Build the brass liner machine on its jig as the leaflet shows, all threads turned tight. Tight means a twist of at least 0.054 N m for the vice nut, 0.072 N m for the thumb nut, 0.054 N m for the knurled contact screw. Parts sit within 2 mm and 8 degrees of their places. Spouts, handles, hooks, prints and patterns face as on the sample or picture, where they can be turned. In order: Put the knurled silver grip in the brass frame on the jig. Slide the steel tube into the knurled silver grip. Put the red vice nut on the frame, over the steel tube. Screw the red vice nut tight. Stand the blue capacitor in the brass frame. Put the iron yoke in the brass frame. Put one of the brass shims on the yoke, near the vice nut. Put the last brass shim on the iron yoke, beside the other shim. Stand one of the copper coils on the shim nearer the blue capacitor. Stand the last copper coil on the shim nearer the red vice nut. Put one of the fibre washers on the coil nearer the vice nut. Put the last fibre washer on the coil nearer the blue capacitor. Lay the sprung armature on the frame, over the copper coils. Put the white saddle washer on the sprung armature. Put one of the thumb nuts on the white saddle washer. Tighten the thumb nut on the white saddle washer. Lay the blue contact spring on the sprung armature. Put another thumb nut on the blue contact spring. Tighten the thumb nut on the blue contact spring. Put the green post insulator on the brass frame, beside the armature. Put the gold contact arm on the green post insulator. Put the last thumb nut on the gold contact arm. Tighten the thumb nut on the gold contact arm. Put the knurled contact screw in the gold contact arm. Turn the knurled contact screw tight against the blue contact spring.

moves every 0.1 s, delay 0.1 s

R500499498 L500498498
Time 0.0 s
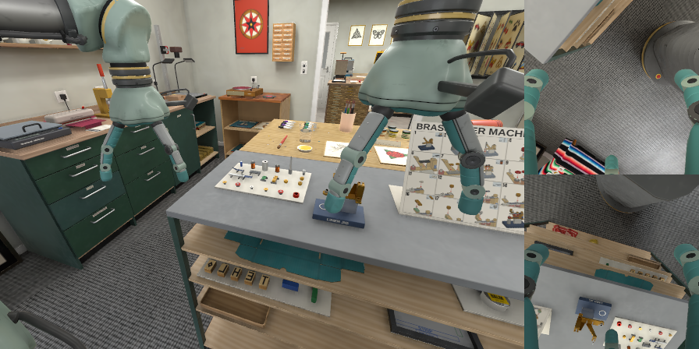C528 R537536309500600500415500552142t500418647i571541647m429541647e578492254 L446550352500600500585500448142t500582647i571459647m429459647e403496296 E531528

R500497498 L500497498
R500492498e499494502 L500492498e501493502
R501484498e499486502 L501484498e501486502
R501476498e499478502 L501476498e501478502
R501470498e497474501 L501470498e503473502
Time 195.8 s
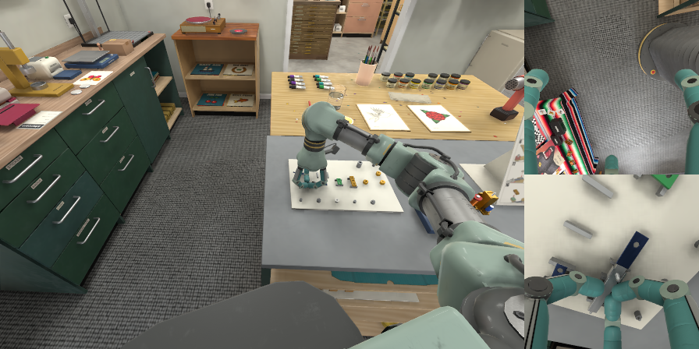C545 R538639373500599488495488401007t500483633i507505632m493505633e586585329 L370544271500600500595500530142t500582647i571459647m429459647e384490201 E482545

R515463494501500500500
R529458488502500500500
R544460482
R553465478502500500500
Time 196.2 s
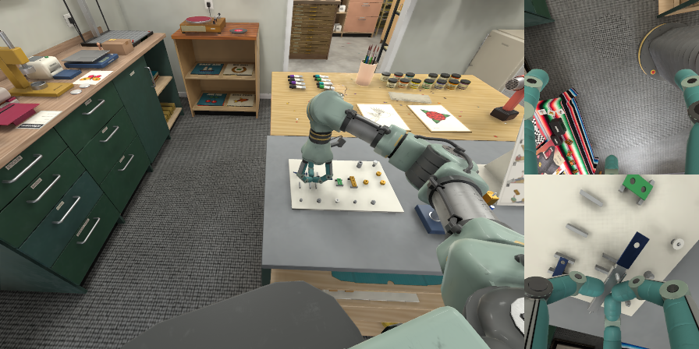C545 R544628371500599489495489401007t500482633i507505632m493505633e596576326 L370544270500600500595500530142t500582647i571459647m429459647e384490201 E482545

R558470477502499499500
R558471477503499499500
R557472477
R557472477502500499500
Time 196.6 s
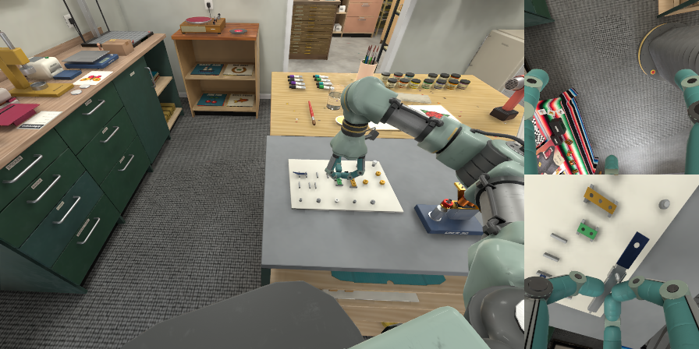C545 R563617363501600493496493400007t500482633i507505632m493505633e612569315 L370544271500600500595500530142t500582647i571459647m429459647e384490201 E482545

R557472477502500499500
R558473476503500499500
R560477476
R561481475502500500500
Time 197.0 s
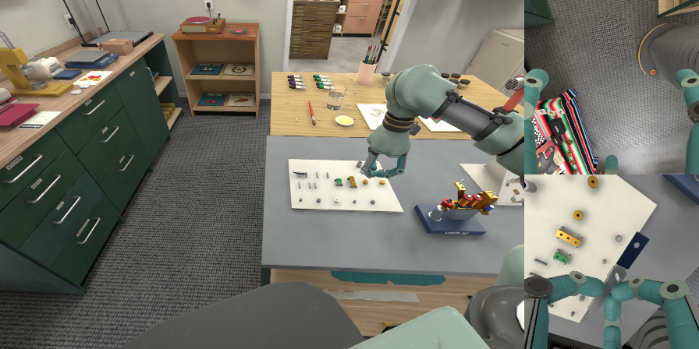C545 R580609357502600495496495400007t500482633i507505632m493505633e622563305 L370544271500600500595500530142t500582647i571459647m429459647e384490201 E482545

R561485475502500499500
R561486475503500499500
R561487475503500499500
R562487475503500499500
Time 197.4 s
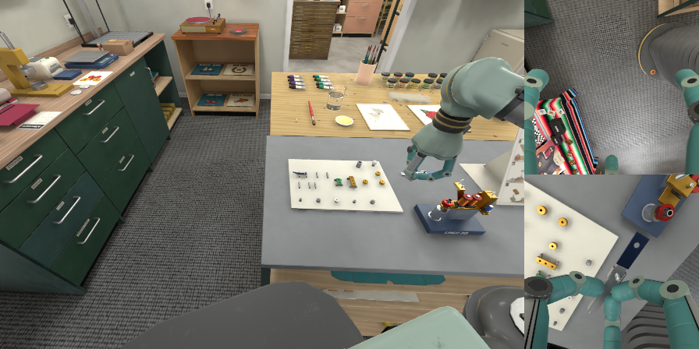C545 R601604348502600498496498400007t500482633i507505632m493505633e633556288 L370544271500600500595500530142t500582647i571459647m429459647e384490202 E482545

R562487475503500499500
R560489476503500499500
R552498481502500499500
R541508487502500499500
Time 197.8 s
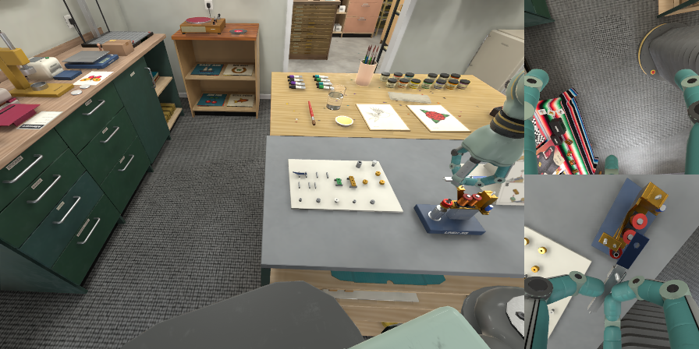C545 R622600340503600502496502400007t500482633i507505632m493505633e638547271 L370544271500600500595500530142t500582647i571459647m429459647e384490202 E482545

R524516495
R511517500
R502512502
hold
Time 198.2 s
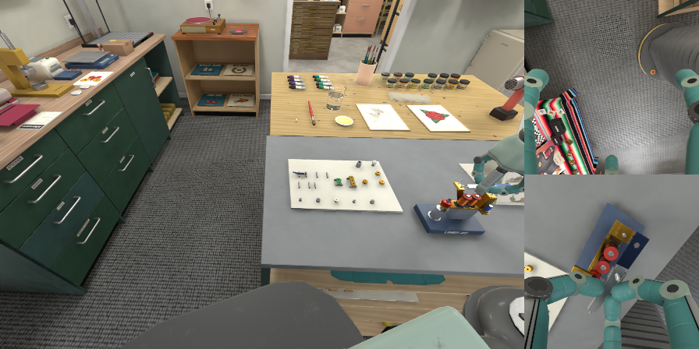C545 R633604338503600503496503400007t500482633i507505632m493505633e639546266 L370544271500600500595500530142t500582647i571459647m429459647e383490202 E482545

hold
hold
hold
hold
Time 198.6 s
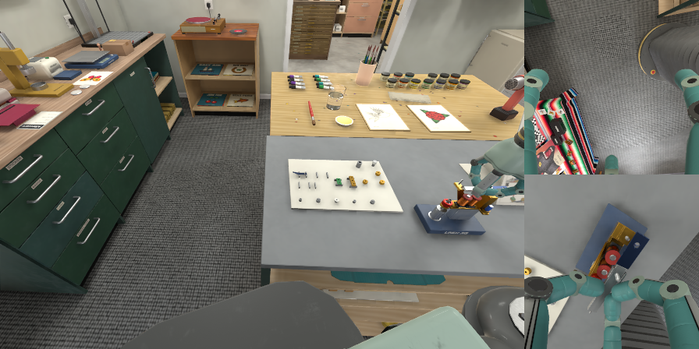C545 R633606338504600503496503400007t500482633i507505632m493505633e639546266 L370544271500600500595500530142t500582647i571459647m429459647e384490202 E482545

R499498499
R498498499
hold
hold
hold
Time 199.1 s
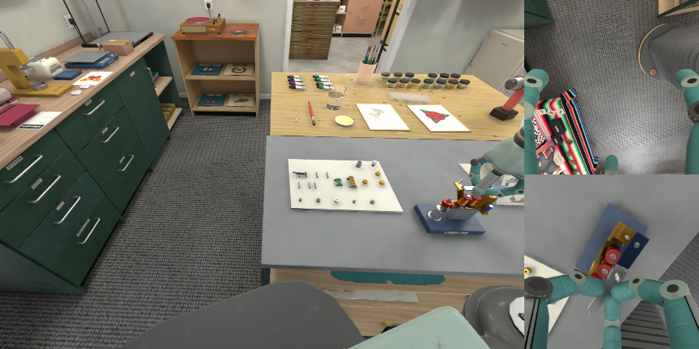C545 R633606338504600503496504400007t500482633i507505632m493505633e639546266 L370544271500600500595500530142t500582647i571459647m429459647e383490202 E482545

hold
R500500500498500501500
R500502501496500502500
R499504502495501503500
R499505503494501504500
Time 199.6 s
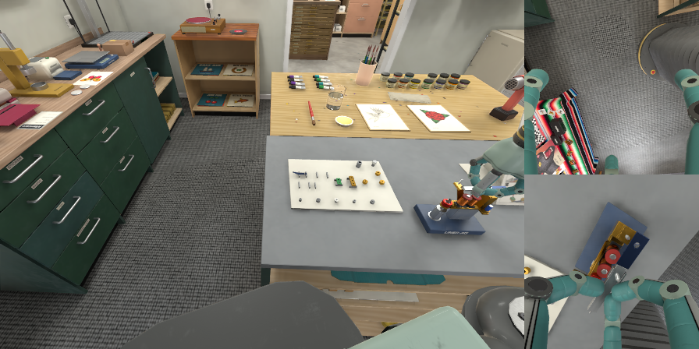C545 R633606338503600501496502400007t500482633i507505632m493505633e639546267 L370544271500600500595500530142t500582647i571459647m429459647e384490202 E482545

R499505503495501504500
R500505502496500503500
R500505500497500502500
R500505499
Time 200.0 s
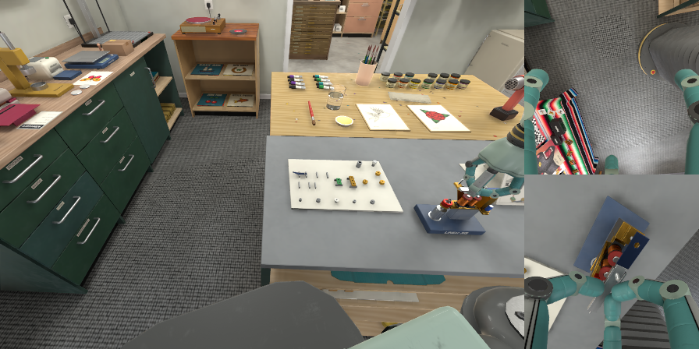C545 R633608339498600495495495400007t500482633i507505632m493505633e638548272 L370544271500600500595500530142t500582647i571459647m429459647e383490202 E482545

R500506499
R499506499
R500506499
R499505499
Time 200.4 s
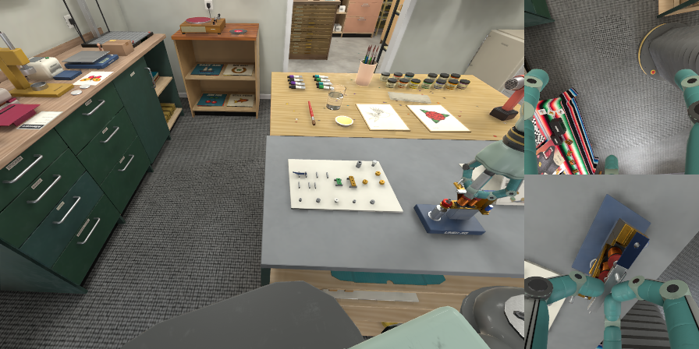C545 R633611339497600493495493400007t500482633i507505632m493505633e638549273 L370544271500600500595500530142t500582647i571459647m429459647e383490202 E482545

hold
hold
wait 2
Rt500504498i498497497m502498497
Rt500502499i503500499m497501499
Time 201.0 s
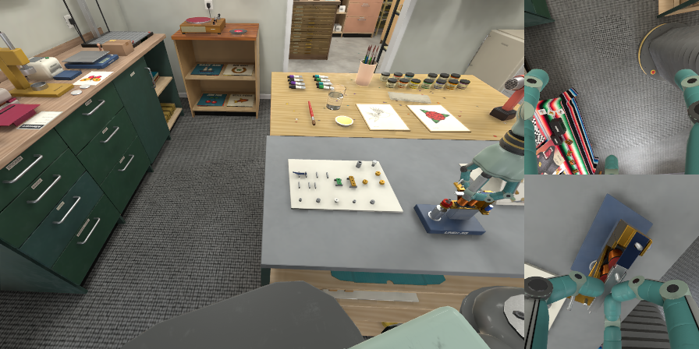C545 R633613339497600493495493400007t500482633i507505632m493505633e638549273 L370544271500600500595500530142t500582647i571459647m429459647e383490202 E482545

Rt500500499i508503500m492503500
Rt500499500i509504501m491504500
hold
hold
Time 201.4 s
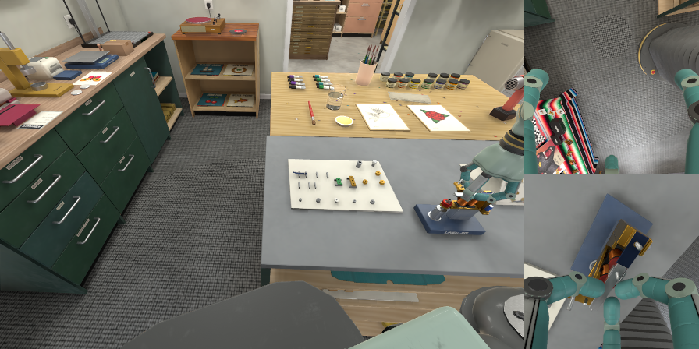C545 R633613339497600493495493400017t500482632i514508632m486508632e638549273 L370544271500600500595500530142t500582647i571459647m429459647e384490202 E482545

hold
hold
R500494498
R500487498
R500479497
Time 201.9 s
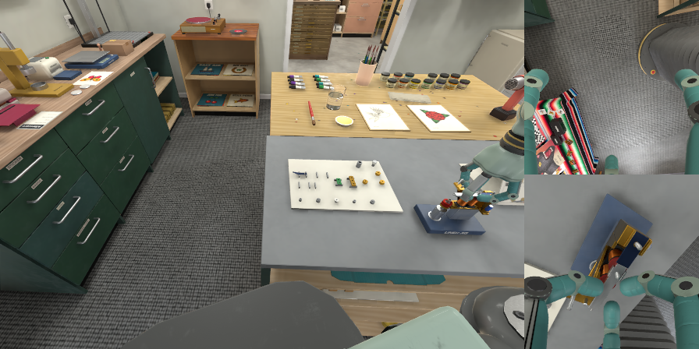C545 R633612339497600493495493400021t500482633i516509633m484509632e638549273 L370544271500600500595500530142t500582647i571459647m429459647e383490202 E482545

R499475495
R499476493
R499481493
R499487495
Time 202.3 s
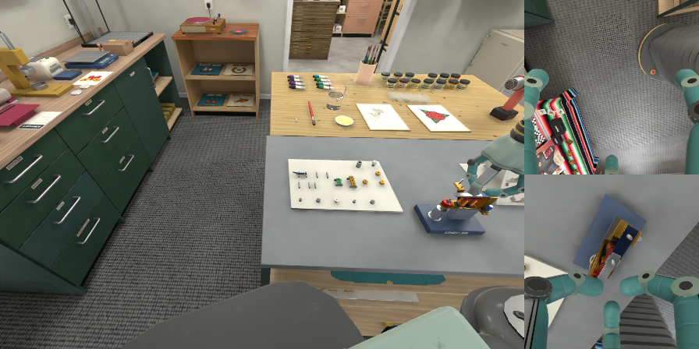C545 R633605338497600494495494400021t500482633i516509633m484509632e638548272 L370544271500600500595500530142t500582647i571459647m429459647e383490202 E482545

R500493497
hold
hold
hold
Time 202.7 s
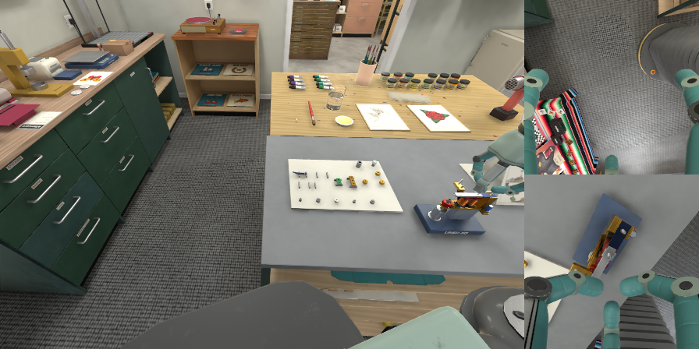C545 R633602337497600494495493400021t500482633i516509633m484509632e638547271 L370544271500600500595500530142t500582647i571459647m429459647e384490202 E482545

R489501501t500502500i498499500m501499500
R478503504t500502499i498498498m502499499
R460506509501500499500t500504498i495497497m504497498
R448508513t500501500i499499499m501500500
R437510515502500499500t500502499i497499499m502499499
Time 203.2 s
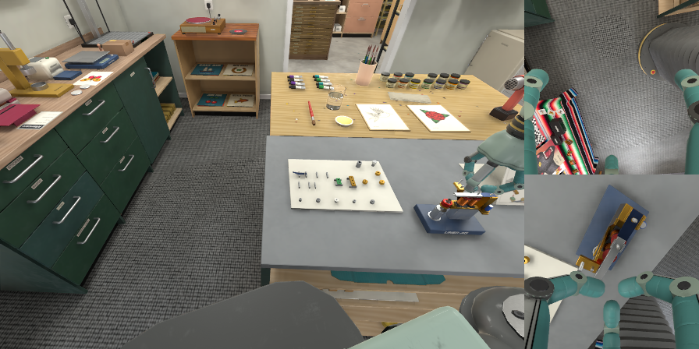C545 R625604340498600494495494400015t500485631i513507631m486508631e637549275 L370544271500600500595500530142t500582647i571459647m429459647e383490202 E482545

R434511516t500498501i501501501m499501501
R434513516502500500500t500501500i498499500m502499500
R435515516502500500500t500502499i497498498m504498498
R436519515502500500500i497498498
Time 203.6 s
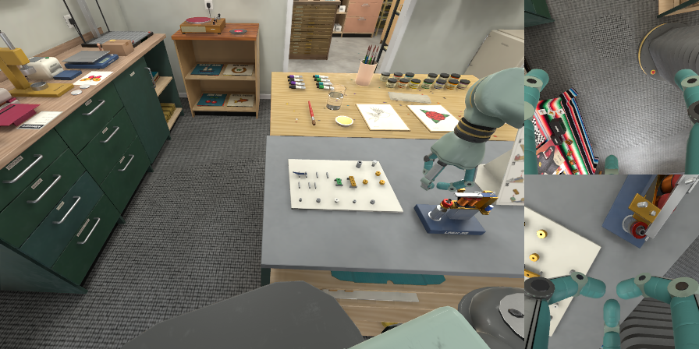C545 R605608345499600495495495400015t500484632i512507631m487508632e635554283 L370544271500600500595500530142t500582647i571459647m429459647e384490202 E482545

R437523515502500500500t500499501i502501502m499500501e477524542
R438526515502500500500
R439528515
R440528514502500499500
